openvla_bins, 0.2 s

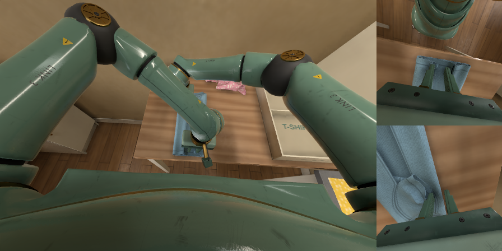R -44 -113 618, -10 36 93, -99 -10 -7, 26. L 21 98 513, -14 49 86, -99 -11 -10, 24. Base. Head 3 64. Camera 531, 0 -44 -90

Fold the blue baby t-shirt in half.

121 127 127 126 125 129 60 121 127 127 127 127 129 56 128 128 128 128 128
